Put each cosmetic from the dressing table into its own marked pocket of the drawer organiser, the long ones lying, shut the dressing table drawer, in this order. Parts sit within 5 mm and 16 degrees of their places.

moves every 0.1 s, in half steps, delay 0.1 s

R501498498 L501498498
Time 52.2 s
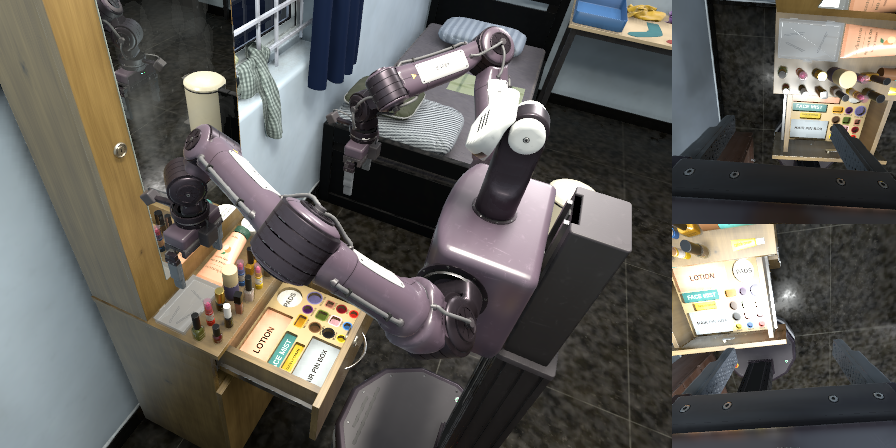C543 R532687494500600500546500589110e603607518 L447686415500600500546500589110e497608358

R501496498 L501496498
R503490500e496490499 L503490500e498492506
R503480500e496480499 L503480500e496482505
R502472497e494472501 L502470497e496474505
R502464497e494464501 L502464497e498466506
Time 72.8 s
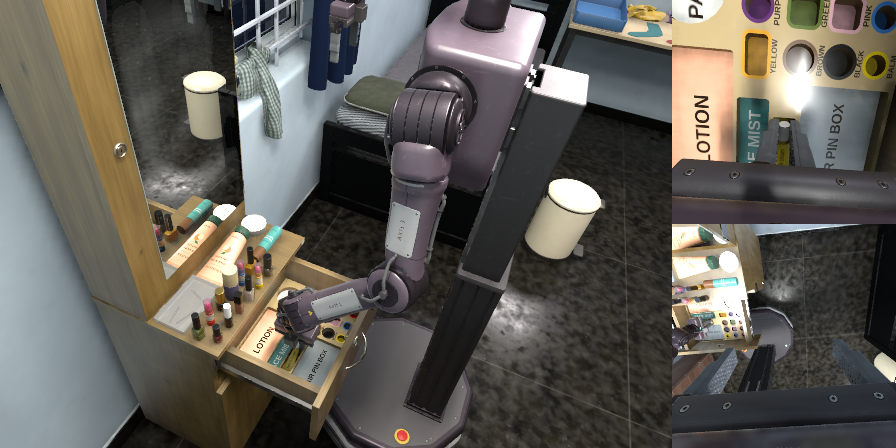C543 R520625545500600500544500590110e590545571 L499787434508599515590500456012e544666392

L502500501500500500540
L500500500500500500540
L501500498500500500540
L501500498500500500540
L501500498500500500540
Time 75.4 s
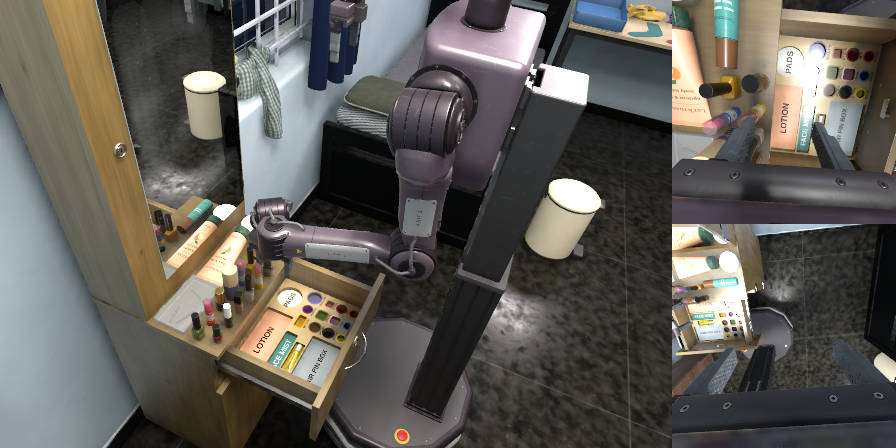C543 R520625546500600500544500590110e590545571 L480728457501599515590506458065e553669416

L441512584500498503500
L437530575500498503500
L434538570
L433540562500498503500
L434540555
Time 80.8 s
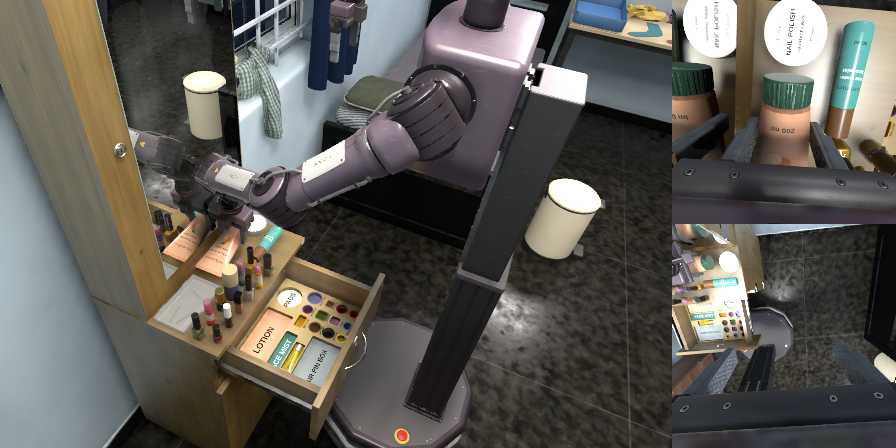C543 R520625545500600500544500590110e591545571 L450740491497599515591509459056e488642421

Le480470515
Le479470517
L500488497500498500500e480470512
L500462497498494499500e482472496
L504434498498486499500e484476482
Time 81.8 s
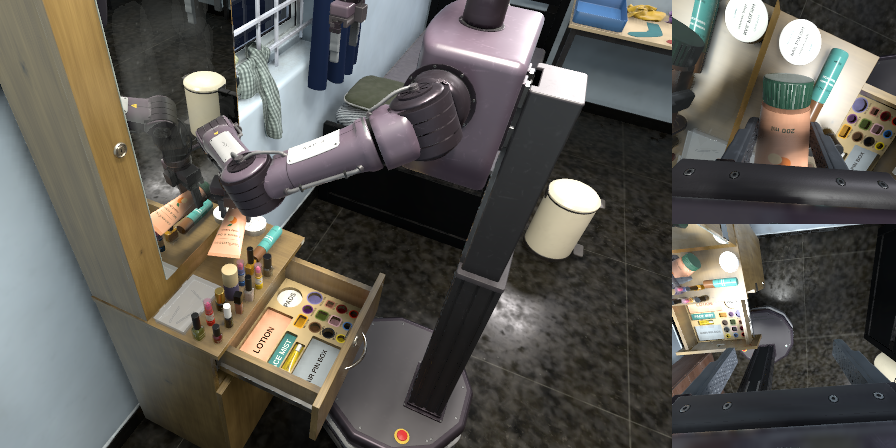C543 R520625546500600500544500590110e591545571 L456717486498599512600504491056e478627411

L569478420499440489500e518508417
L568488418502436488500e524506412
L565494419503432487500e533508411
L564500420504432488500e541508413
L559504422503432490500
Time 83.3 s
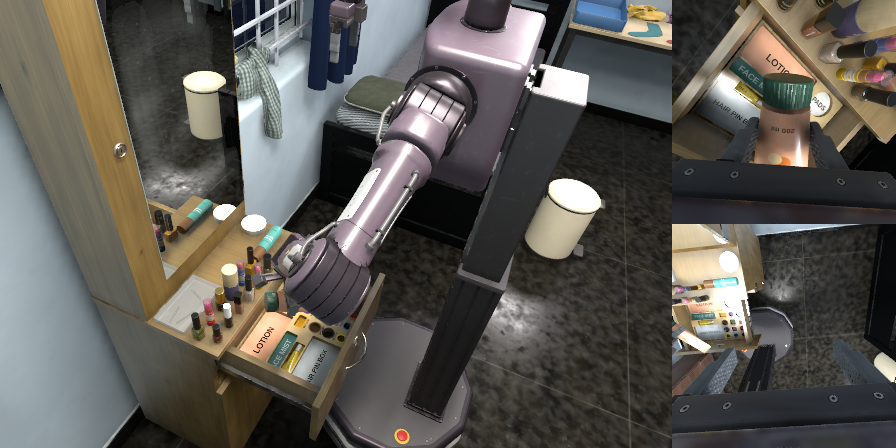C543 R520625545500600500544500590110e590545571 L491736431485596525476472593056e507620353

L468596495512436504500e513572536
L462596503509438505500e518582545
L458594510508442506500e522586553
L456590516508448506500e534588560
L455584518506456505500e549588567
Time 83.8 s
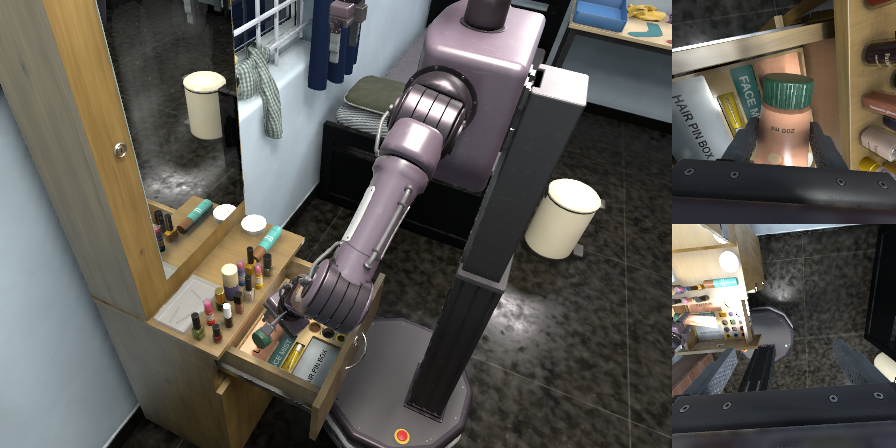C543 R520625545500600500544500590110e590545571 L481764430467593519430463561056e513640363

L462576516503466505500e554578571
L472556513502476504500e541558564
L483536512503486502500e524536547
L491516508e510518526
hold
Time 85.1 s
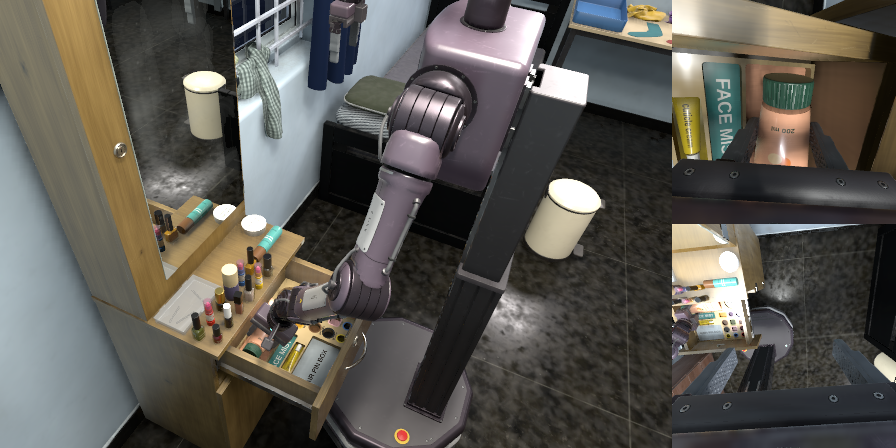C543 R520625545500600500544500590110e590545571 L472781434460591513419458541056e524659380

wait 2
L502502497
L501506496
L501508496
L501508498
L503508502
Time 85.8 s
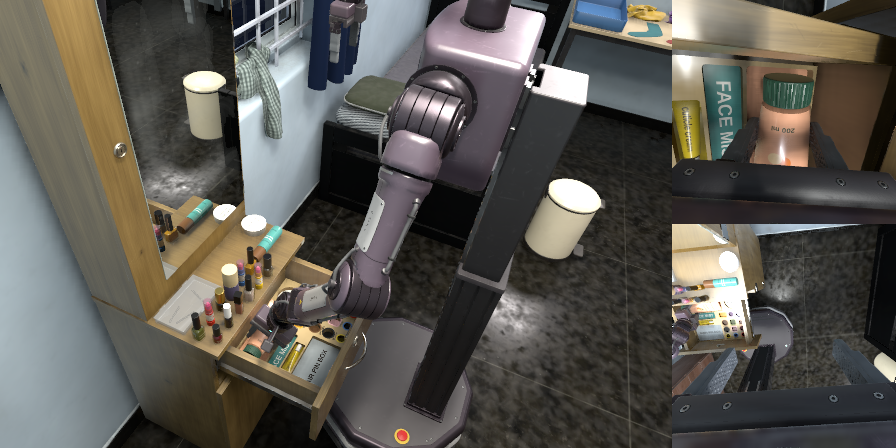C543 R520625545500600500544500590110e590545571 L472782433460591513419458541056e524659381

L502506504501500498500
L500508503504502498500
L500508503507502498500
L498506499505502497500
L495502496504502498500
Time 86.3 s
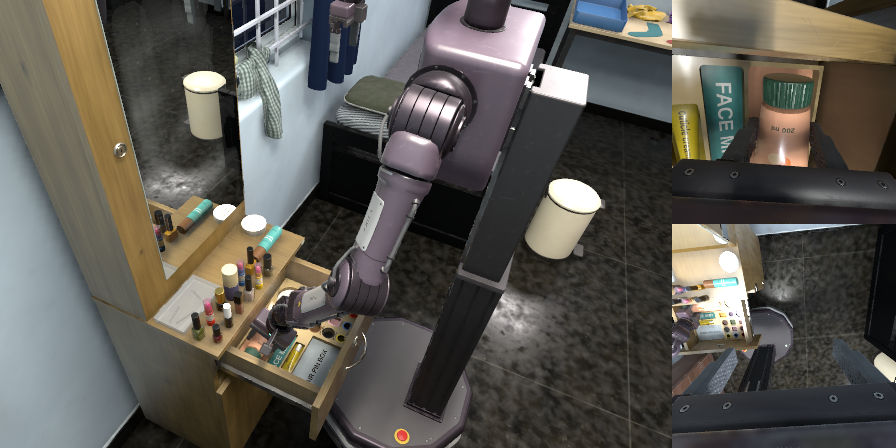C543 R520625545500600500544500590110e590545571 L472785433461591515419459541056e524660384

L495502493503502500500
L499504494503502500500
L501502498
hold
hold
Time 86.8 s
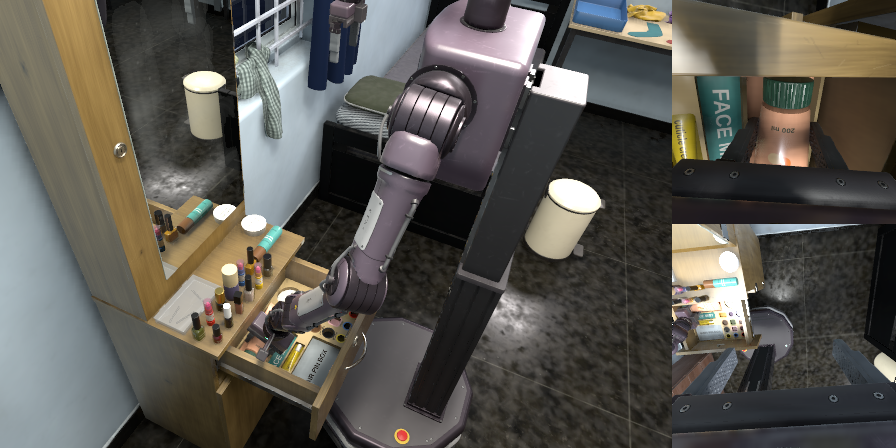C543 R520625545500600500544500590110e590545571 L471787432463591519419458541056e523660385

hold
hold
hold
L502498497
hold
hold
L501498498500500500510
L501498498500500500504
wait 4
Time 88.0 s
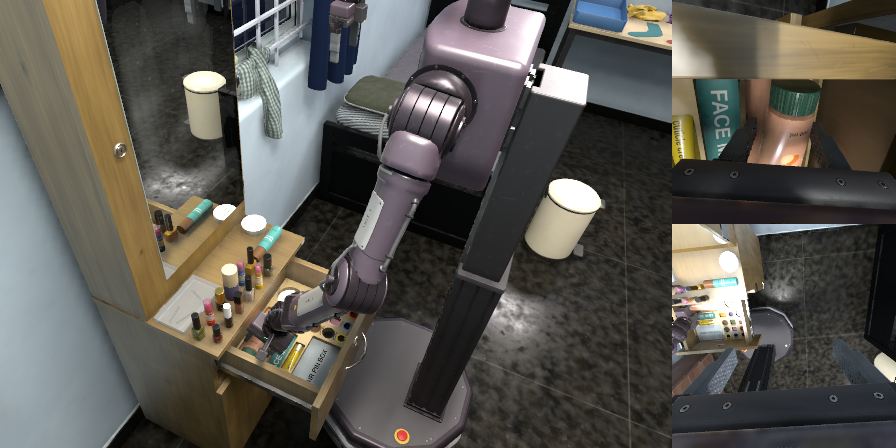C543 R520625545500600500544500590110e590545571 L470786432463591519419458540060e523660385

hold
hold
L507496498
L513478493
L520454491
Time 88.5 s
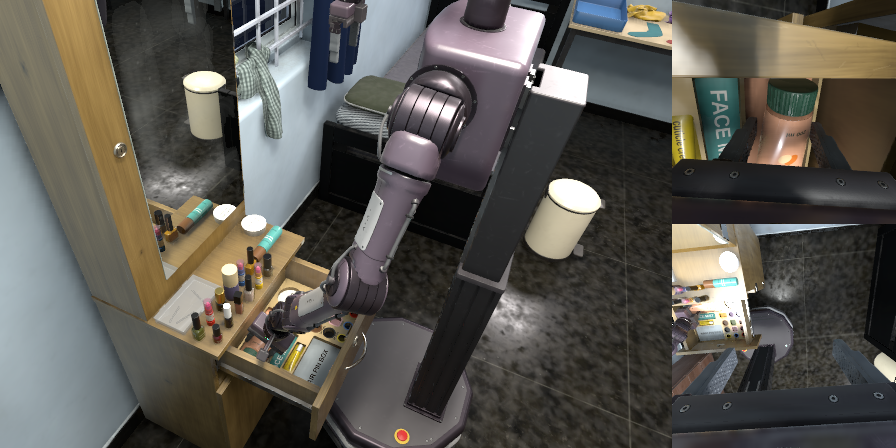C543 R520625545500600500544500590110e590545571 L471786432463591519419458541060e524660384

L528434494e501466434
L535424507
L541424535
L545428559
L540424568e502490488
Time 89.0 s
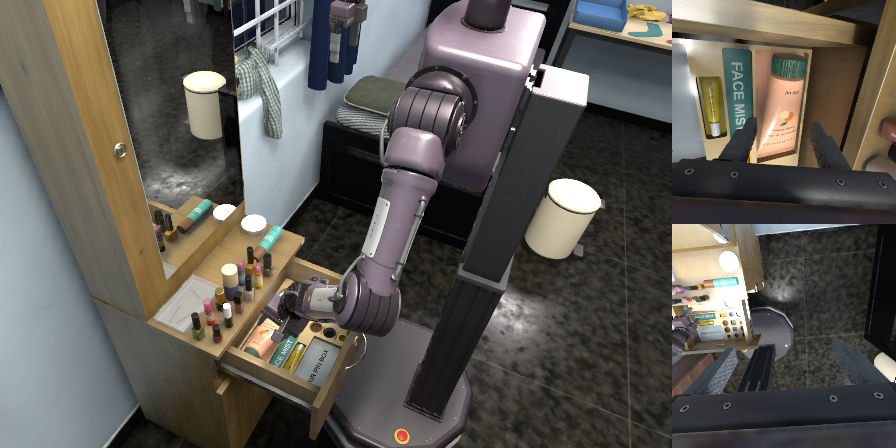C543 R520625545500600500544500590110e590545571 L481767436463591519419459541060e526652369

L531416563e496488489
L518406542e492480478
L508400525500500497500e504478473
L497400526498500493500e530498485
L487412536494500488500e555532518
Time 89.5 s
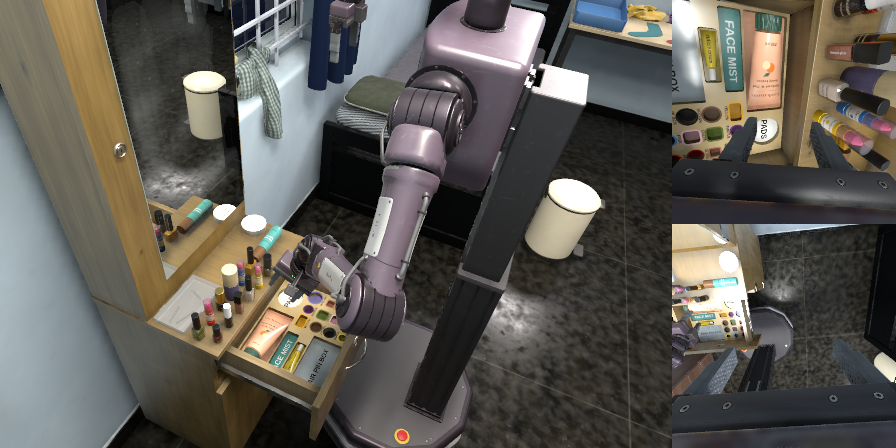C543 R520625545500600500544500590110e590545571 L487742449465592518418460541060e526647363

L479444555491498483500e560572573
L474474574487498477500e549592628
L473496588486498473500e528588670
L477514597485500470500e508564686
L482524600485500470500e480532670
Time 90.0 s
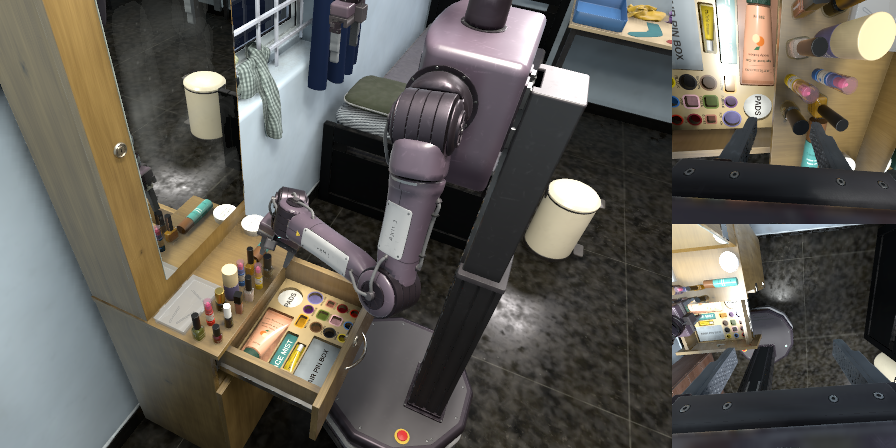C543 R520625545500600500544500590110e590545571 L481732465481598509412479542060e539665387

L484526600489500476500
L484528594493500487500
L482532583497500495500
L483530563
L489524543
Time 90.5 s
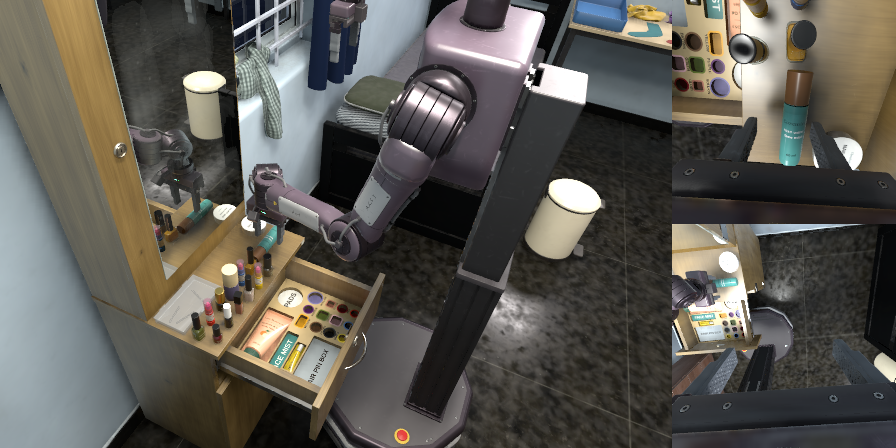C543 R520625546500600500544500590110e591545571 L475740492500600500410500543060e526666422

L496514518
hold
hold
hold
hold
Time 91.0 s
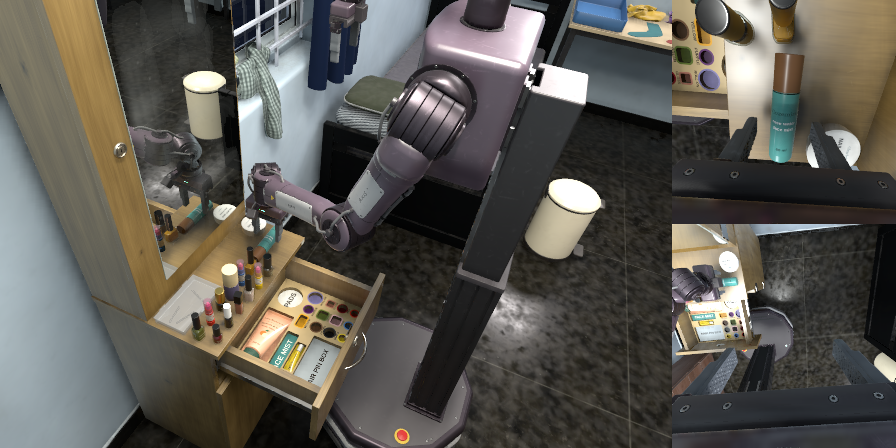C543 R520625546500600500544500590110e591545571 L473744497500600500410500543060e522664427

hold
hold
L500500497
hold
L500498497
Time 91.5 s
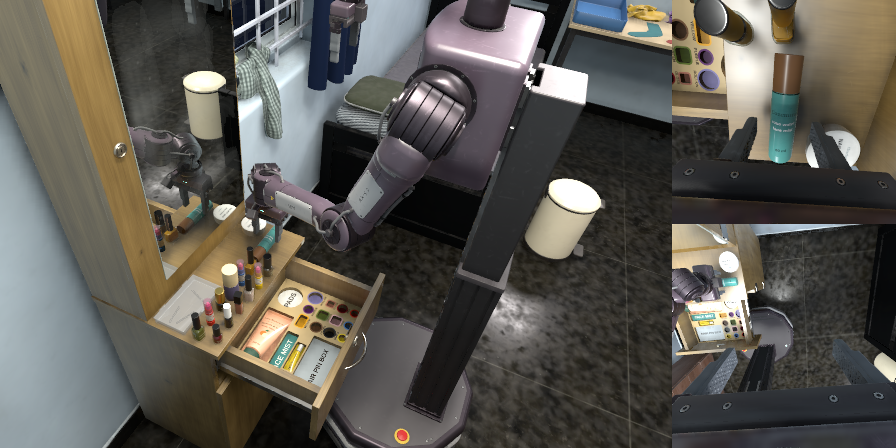C543 R520625546500600500544500590110e591545571 L473744497500600500410500543060e522664427

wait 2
L501516496
L501532493
L501534493
L502528497
L501514498501500498500
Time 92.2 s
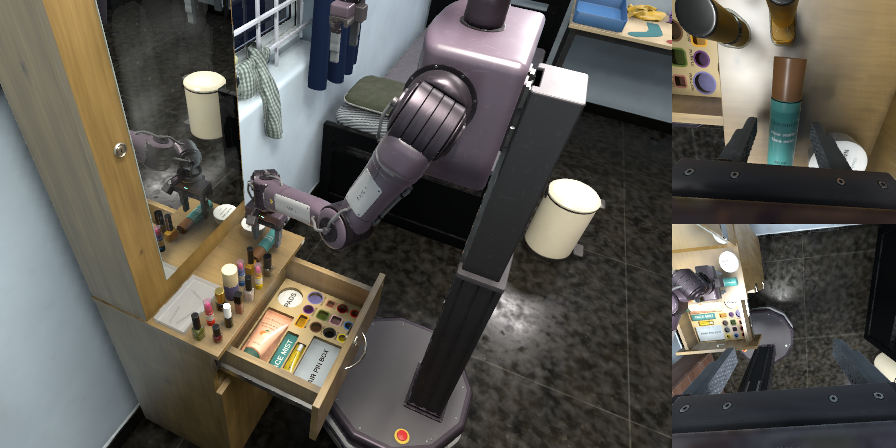C543 R520625546500600500544500590110e591545571 L473749497500600500410500543060e520663428

hold
L501498498500500500500
hold
L501498498500500500470
hold
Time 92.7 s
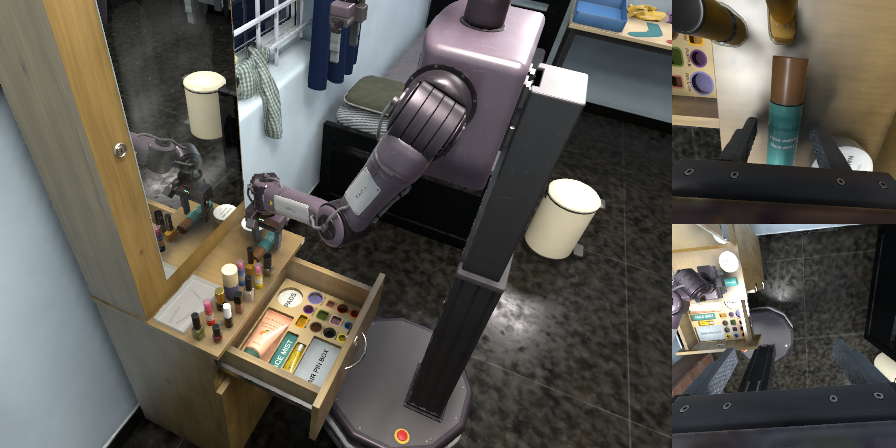C543 R520625546500600500544500590110e591545571 L473752497500600500410500543060e520663428

hold
hold
hold
hold
L502494497500502500500
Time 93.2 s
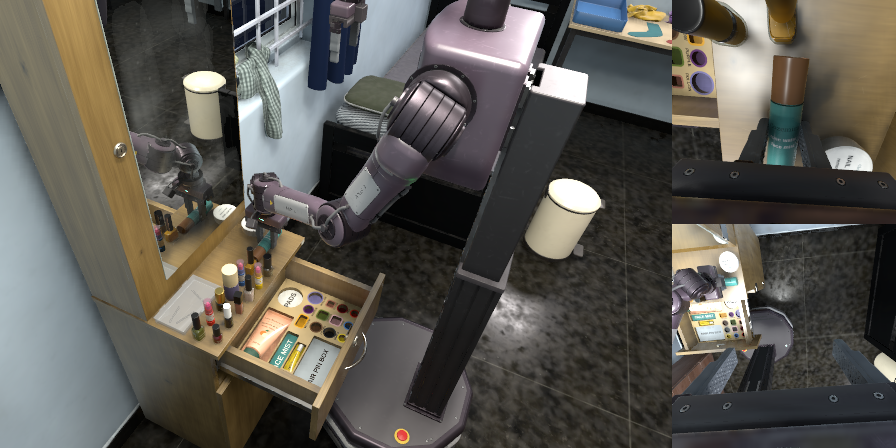C543 R520625546500600500544500590110e591545571 L473751497500600500410500543033e520663429

L505468497500512500496
L512440494500524500500
L530424478500542500500
L550424460501556498500e545520466
L556438440500564500500
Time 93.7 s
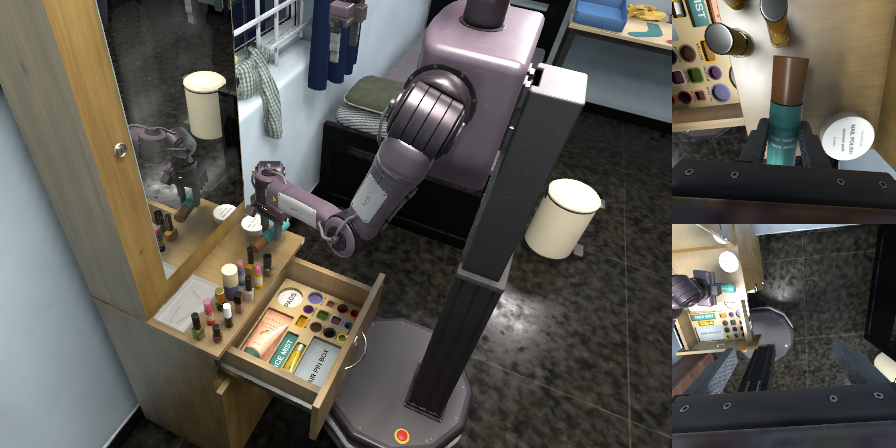C543 R520625546500600500544500590110e591545571 L478738494500600500424500564033e525665424

L551456426498570499500
L544470420498572499500
L536480419498572499500
L532488421498574499500e567502480
L529498421498574499500e562498470
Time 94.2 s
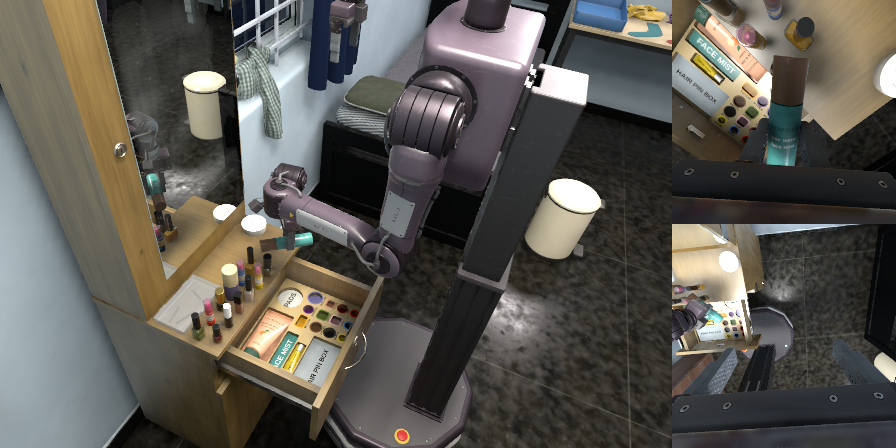C543 R520625546500600500544500590110e591545571 L490728474500600500481500598033e543669416

L524508422500572500500e544496458
L518518422500572500500e524496445
L510528426500572500500e502490430
L505538433500572500500e477484413
L499548440500572500500e443476398
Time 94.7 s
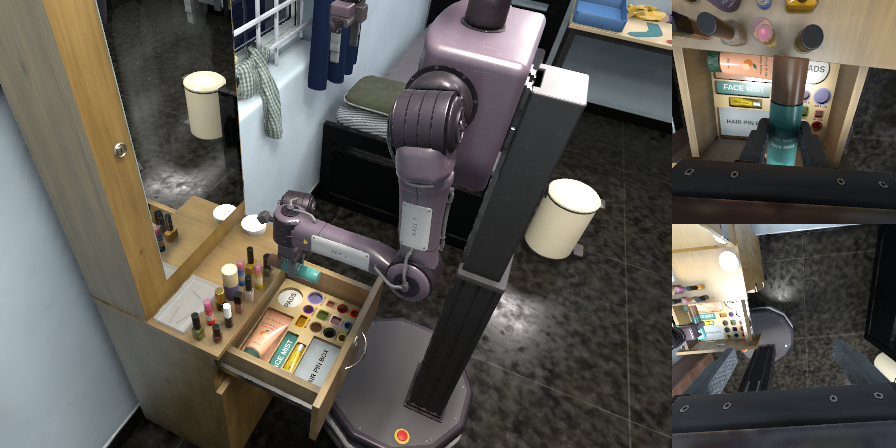C543 R520625546500600500544500590110e590545571 L495733453500600500549500587033e553668401

L495556445500572500500e420466398
L491562450501570498500
L489566453501570498500
L486570456500572500500
L486574460502572501500
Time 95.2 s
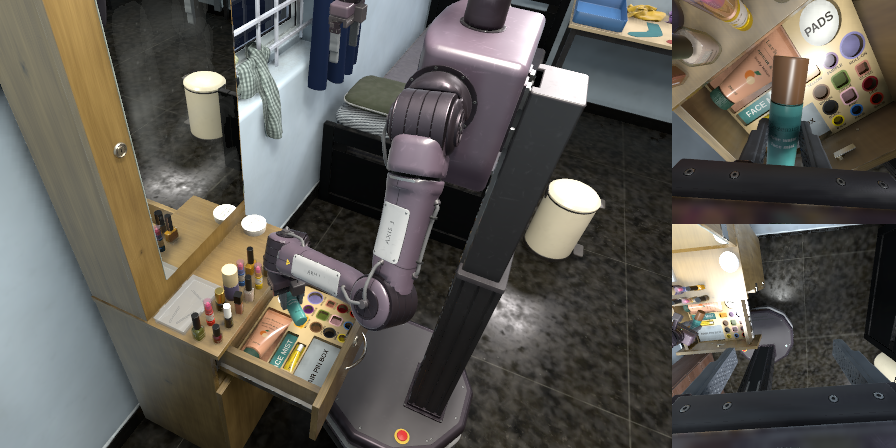C543 R520625545500600500544500590110e590545571 L493750439501600499593500536033e535659376

L483580461502572501500
L480586461500570500500
L477588464500564500500
L478586470502556501500
L485568480502538501500
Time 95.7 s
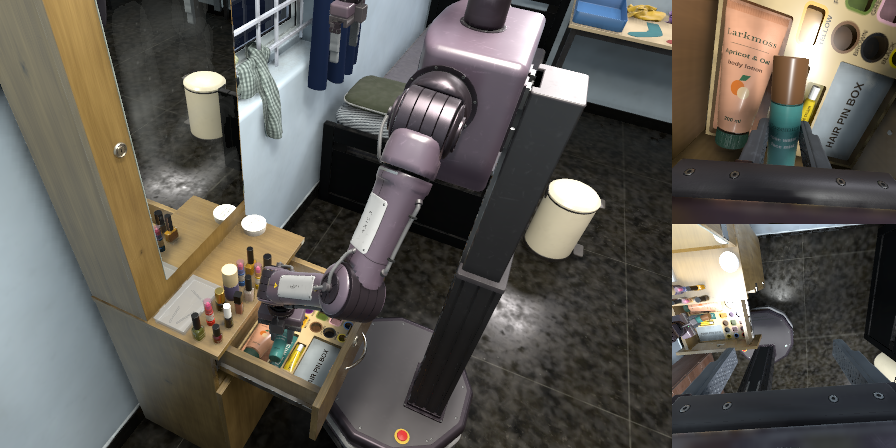C543 R520625545500600500544500590110e590545571 L488772429501600499597499477033e520656377

L493548489499522502500
L499524494499510502500
hold
L503498500500500500500
L503498500
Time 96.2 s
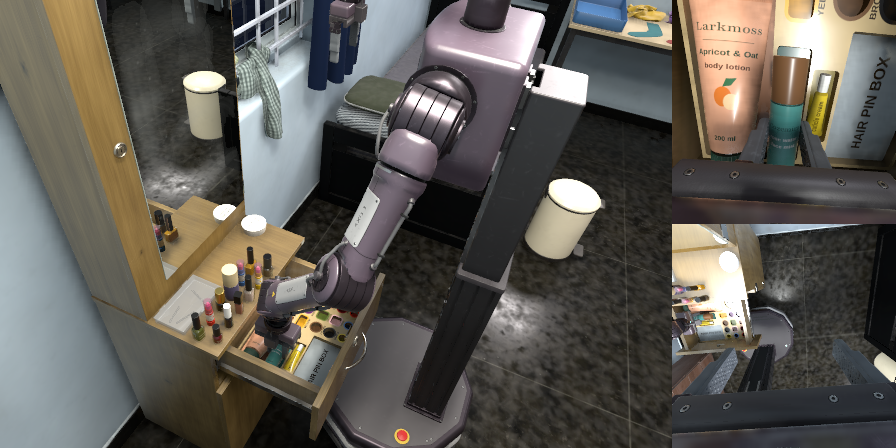C543 R520625545500600500544500590110e591545571 L485784426500600500590500457033e517658384

hold
hold
hold
L502498501
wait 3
L504498501
L509498502
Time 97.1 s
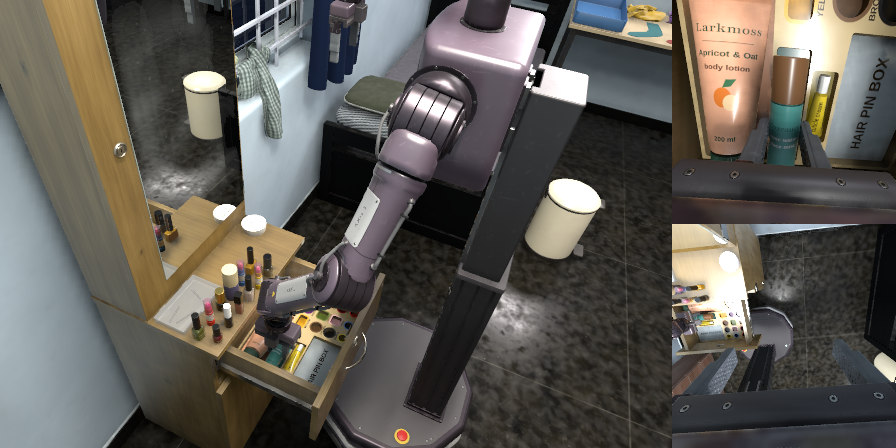C543 R520625545500600500544500590110e590545571 L485784426500600500590500457033e517658384

L510500503
L506504502
L503508500
L500510500
L502510501
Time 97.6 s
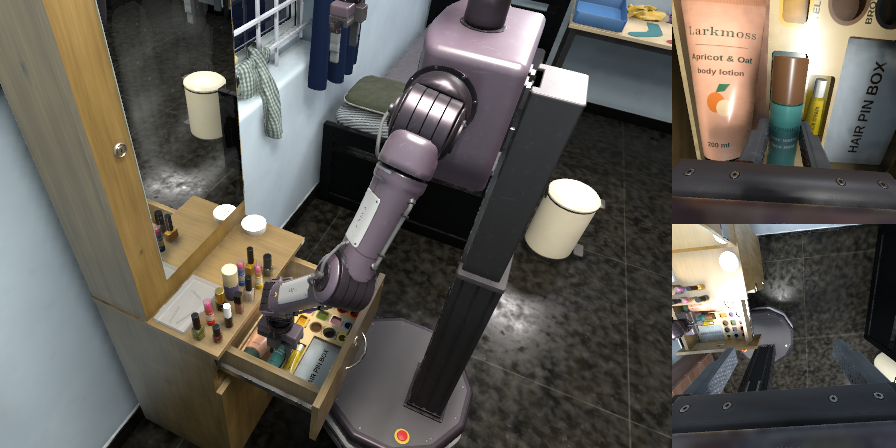C543 R520625545500600500544500590110e590545571 L487785427500600500590500457033e518659385

L502508501
L501506498
hold
L503500500
hold
hold
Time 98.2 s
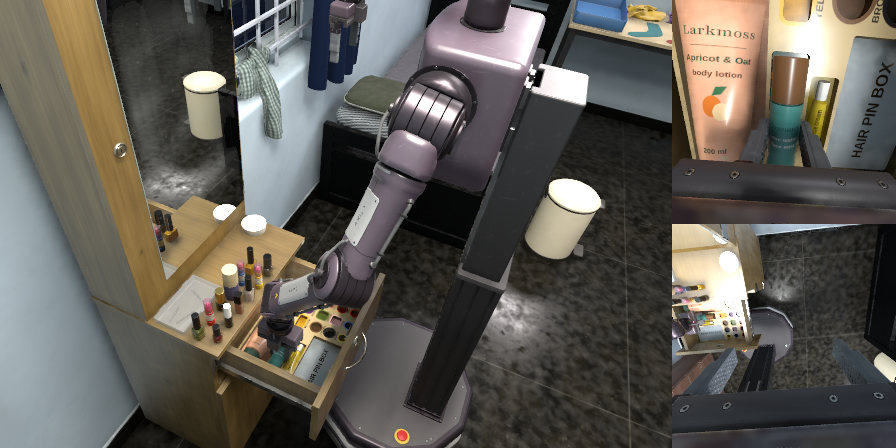C543 R520625545500600500544500590110e590545571 L487788427500600500590500457033e518660387

L501498498500500500510
L501498498500500500509
hold
hold
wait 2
L500490503502498501500
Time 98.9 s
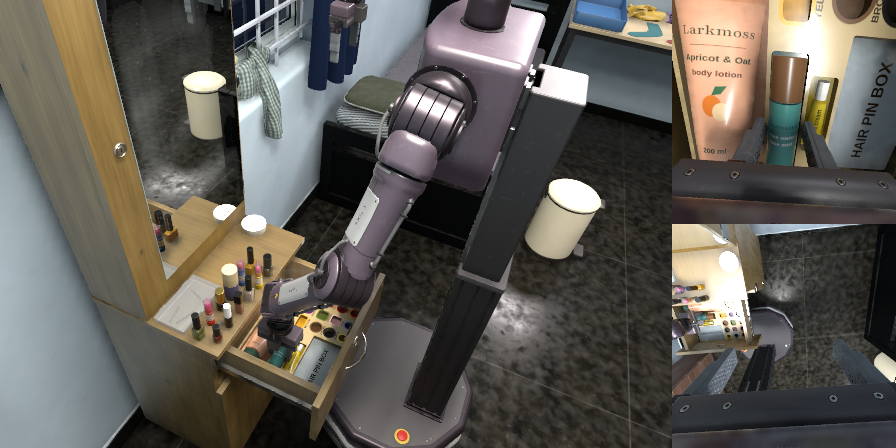C543 R520625545500600500544500590110e590545571 L487788427500600500590500457042e518660387

L501468508502496501500
L500452513502494501500
L499452520502490501500
L502464520503490500500
L500482513
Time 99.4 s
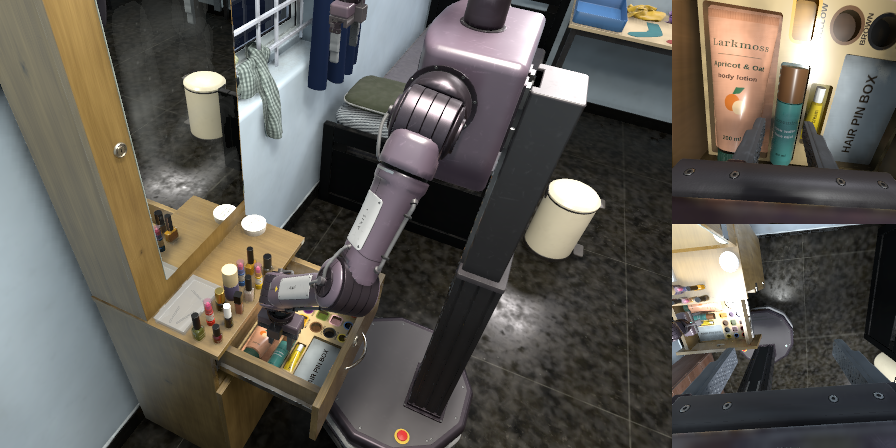C543 R520625545500600500544500590110e590545571 L487778431499600501593502463042e519657381

hold
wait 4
L503500500
hold
hold
hold
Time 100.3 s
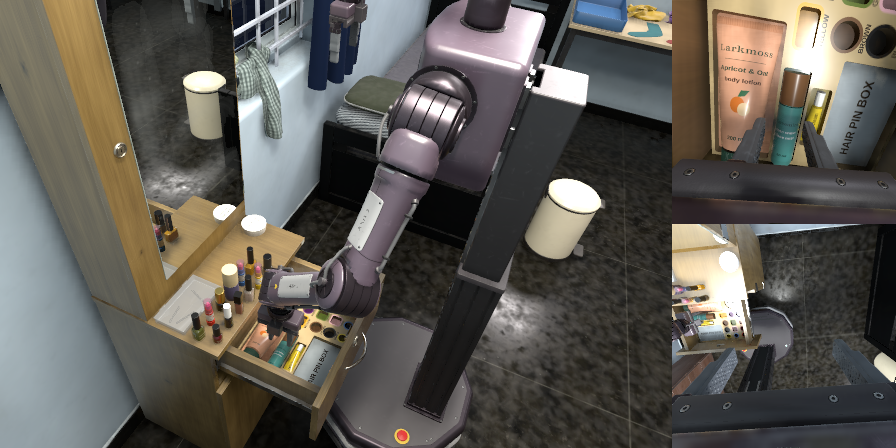C543 R520625545500600500544500590110e590545571 L487777432499600502593501464042e519657381

L508478516502494501540
L514454534503486502540
L520438549506478502540
L522428559506472502540
L521424563508468503540
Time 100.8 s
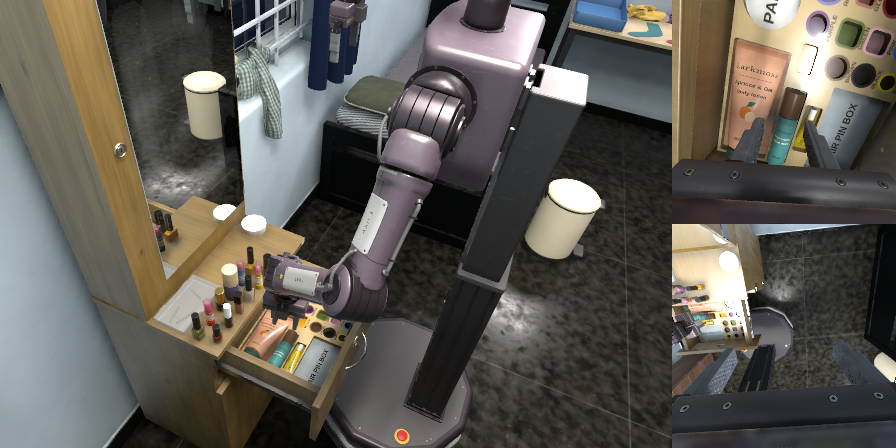C543 R520625545500600500544500590110e590545571 L489768439498600504596503474045e521656377

L520424565510464503529
L519424566510460503500
L518424568512456504500
L511428573512454504500
L505432578512454504500
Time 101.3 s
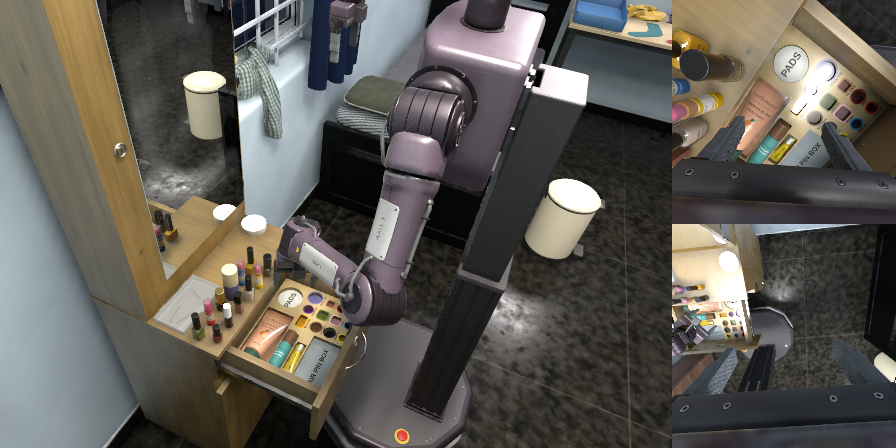C543 R520625545500600500544500590110e590545571 L494747457491599512599508510088e530658376

L491442582512454504500
L477456587512454504500
L459474587513454506500
L446494584513456506500
L439510579512458504500
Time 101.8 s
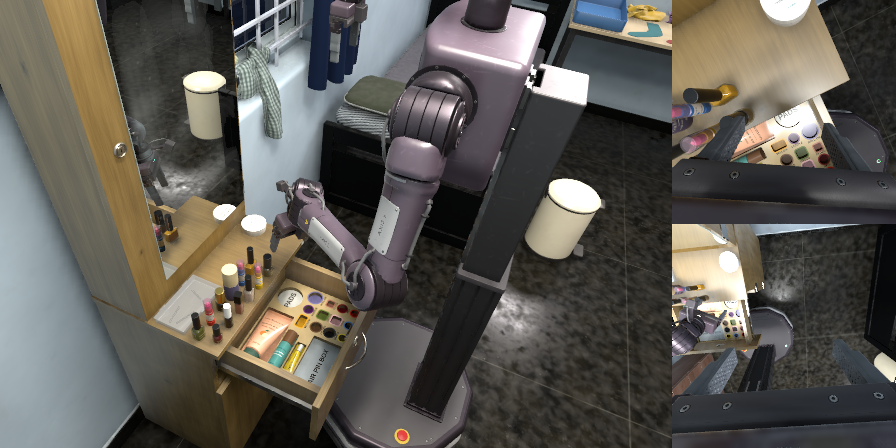C543 R520625546500600500544500590110e590545571 L489733480480597517584508554088e533665390

L437518575512458504500
L439524577512460504500
L443526575510464503500
L448526571509470505500
L454526568508476503500
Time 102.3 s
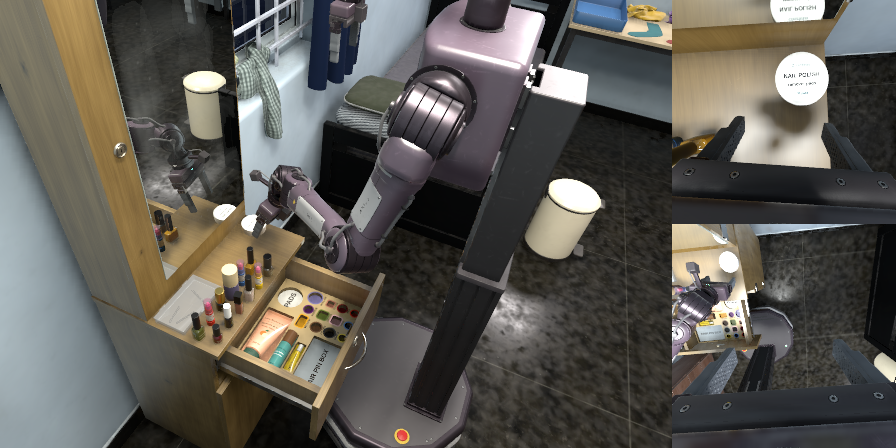C543 R520625546500600500544500590110e591545571 L471739504470594517554502584088e523666412

L466524552506484502500
L478520534503490502500
L490510513
hold
L501500496
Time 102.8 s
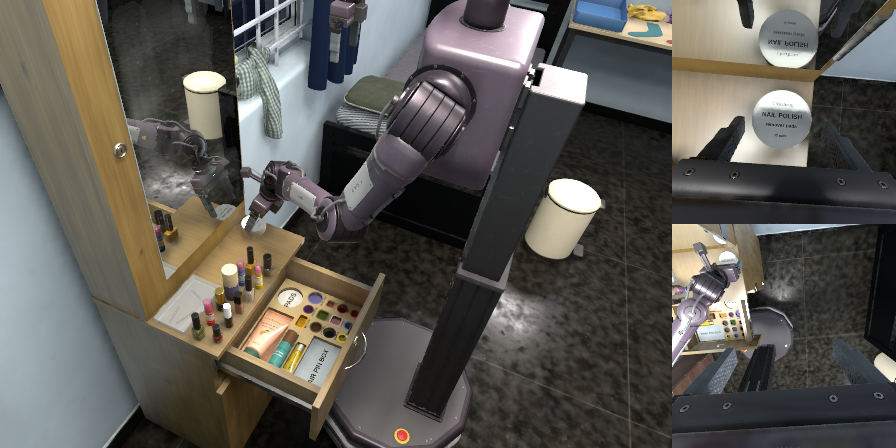C543 R520625546500600500544500590110e591545571 L464745515466593516543500590088e519663429

hold
L498500499
L493510499
L487522500503500500500
L489524501
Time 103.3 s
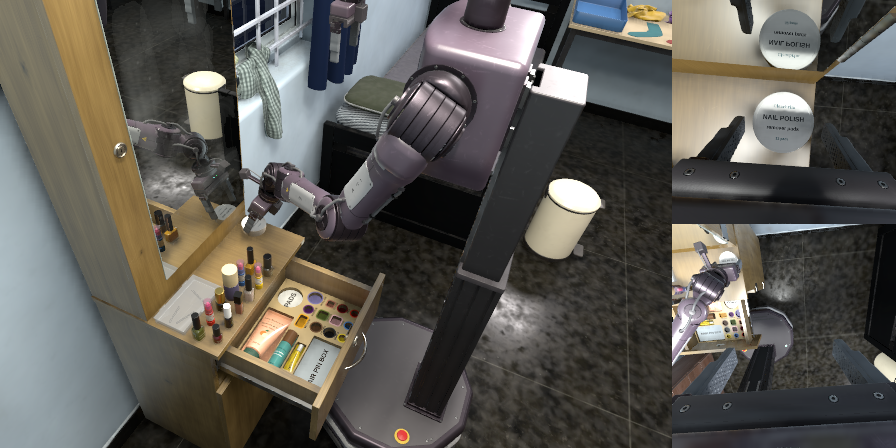C543 R520625546500600500544500590110e591545571 L462747515466593516544500590088e519662430

L492520501
L496510499
hold
hold
hold
hold
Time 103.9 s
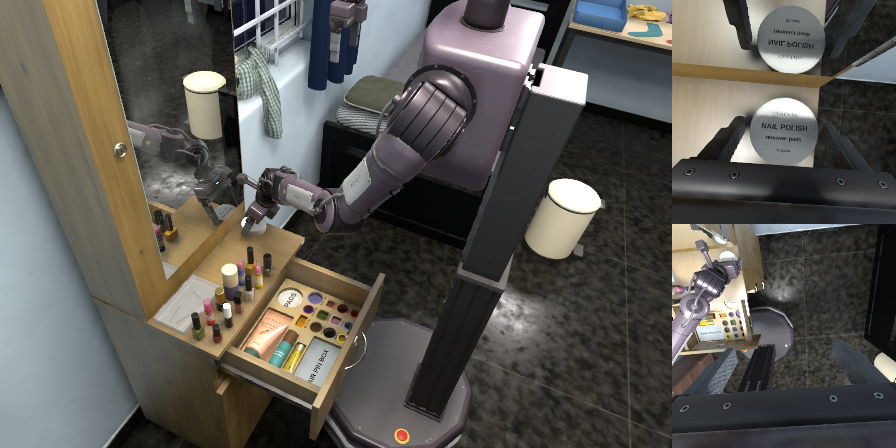C543 R520625546500600500544500590110e591545571 L461750516466593517544499590088e518661434

hold
hold
L501498496
hold
hold
hold
L501498498500500500484
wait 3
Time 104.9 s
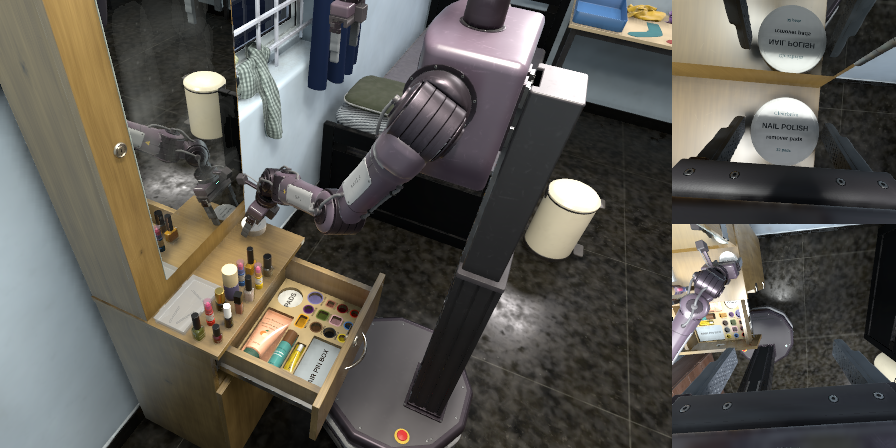C543 R520625546500600500544500590110e591545571 L461750516467593517544499590083e518661433

hold
L500498497500500500495
L507492491
L521484481
L540482463
L562484445e524522422
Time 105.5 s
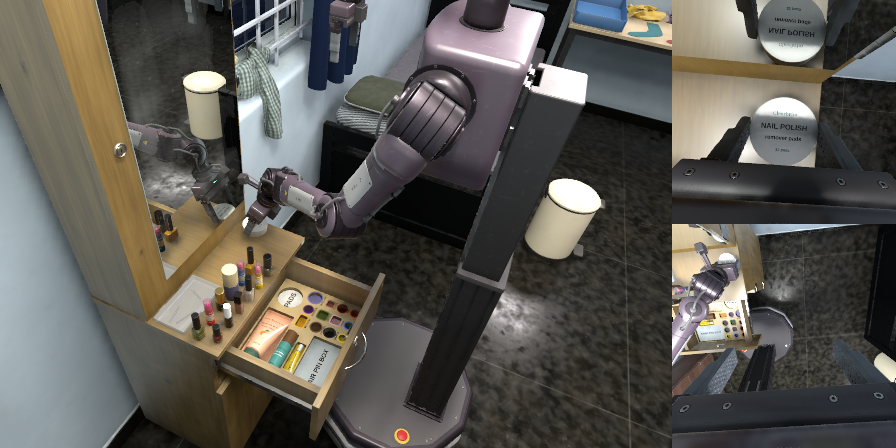C543 R520625546500600500544500590110e591545571 L463749514467593517544499590075e519663430

L578488431
L580486428
L580488428
L581492427
L577502426
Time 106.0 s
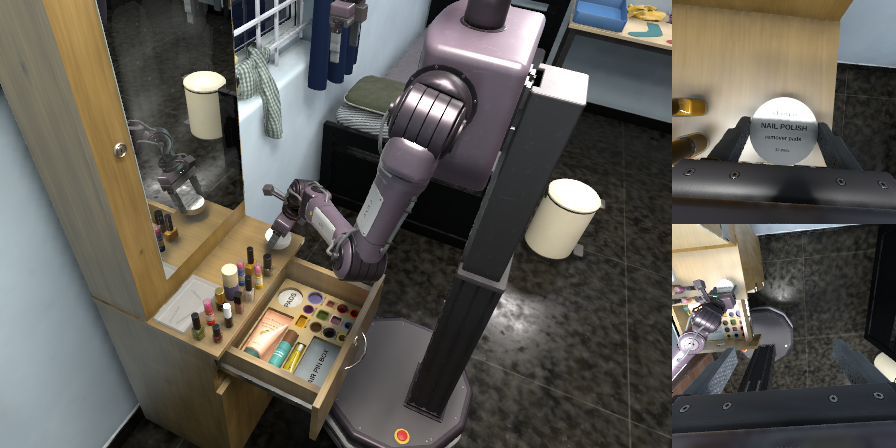C543 R520625545500600500544500590110e591545571 L480745498466593517544499590075e528667405

L574514426
L559536432
L536560445e506492474
L513582462e505502504
L491596480e506512531
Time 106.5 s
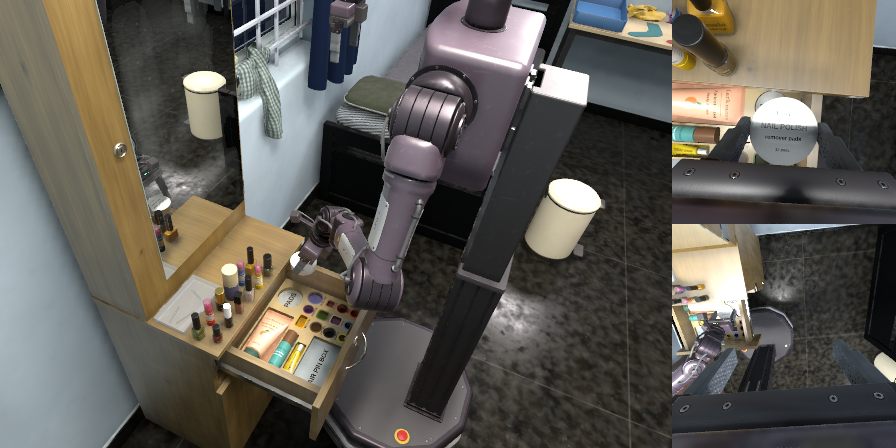C543 R520625545500600500544500590110e590545571 L500753478466593517543499590075e532664388

L477598494e503516551
L469592501e496514566
L471576505e493510566
L477554507e491506559
L483532505
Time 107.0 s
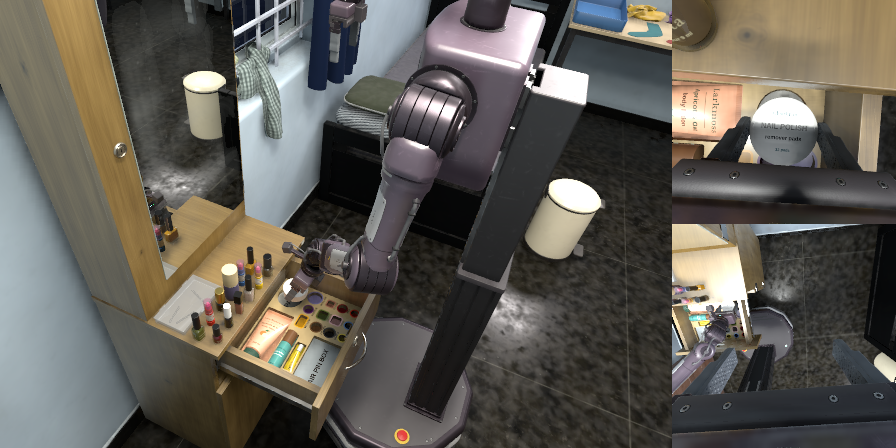C543 R520625546500600500544500590110e590545571 L494777476466593517544499590075e532667402

hold
hold
L501498498
hold
hold
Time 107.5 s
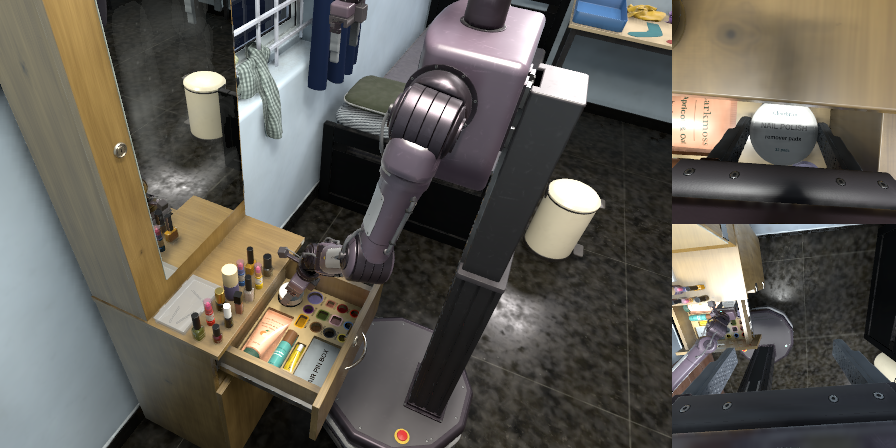C543 R520625545500600500544500590110e590545571 L491783477467593517544499590075e531668408

hold
hold
L496502499
L494504501501498498500
L497506500
L501508498
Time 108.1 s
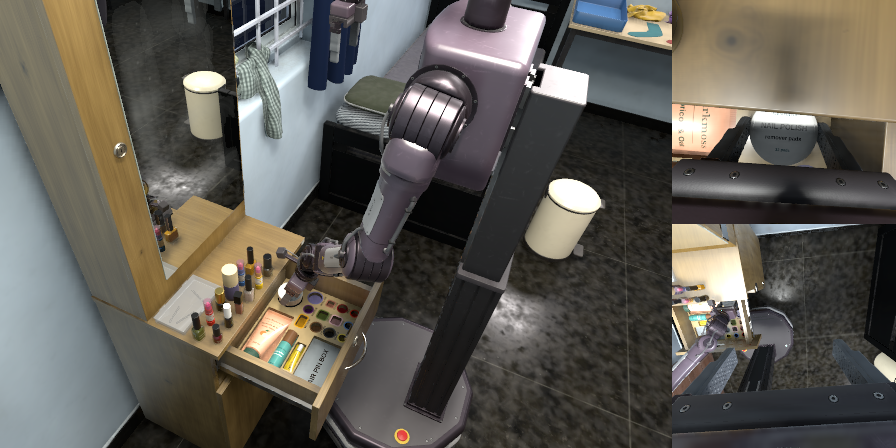C543 R520625546500600500544500590110e590545571 L490784477467593517543499590075e530668409

L501510498
L501510498
L501510498
hold
hold
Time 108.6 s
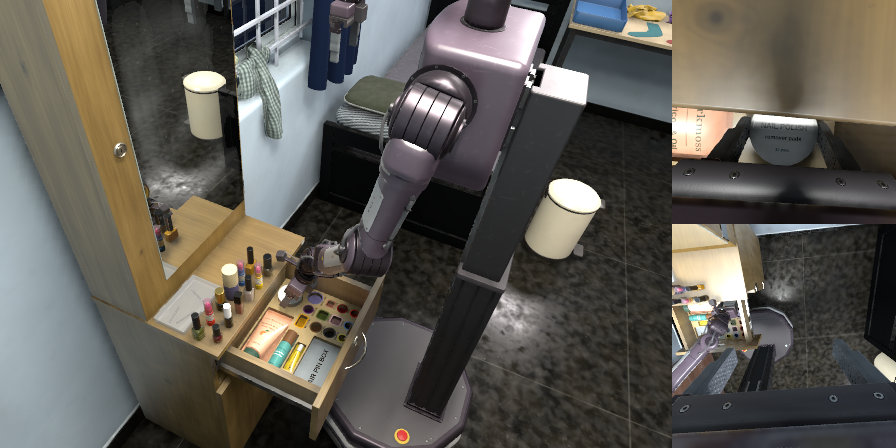C543 R520625546500600500544500590110e590545571 L490787477467593517543499590075e530668412

L501500498
L501500498500500500510
L501500498500500500506
hold
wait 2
L504488495
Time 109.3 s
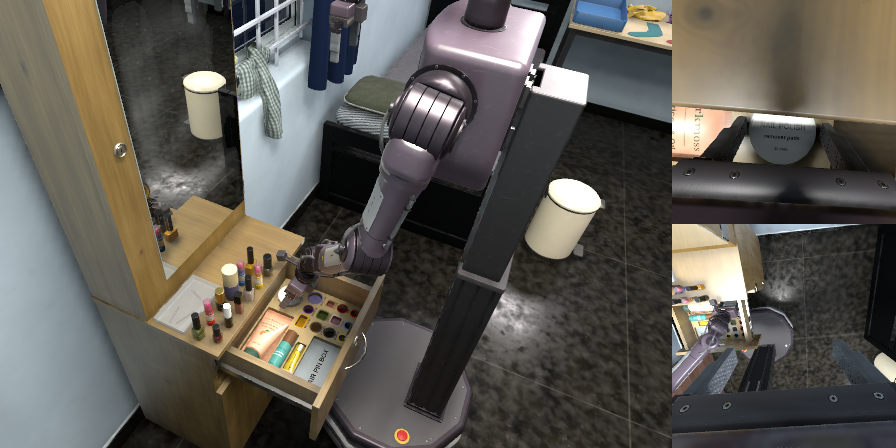C543 R520625546500600500544500590110e590545571 L491787477467593516543499590081e531668413

L509472492
L512464492
L512466492
L509478495
hold
